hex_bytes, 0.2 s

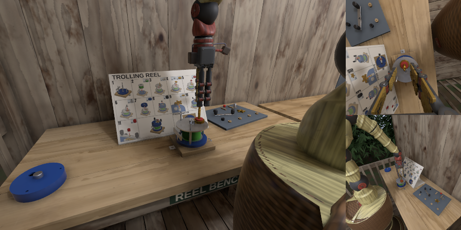R 101 172 577, 1 100 1, 19 1 -98, 41. Camera 361, -1 38 93, 100 1 0

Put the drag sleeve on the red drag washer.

99569D7517FE8D570EBE6
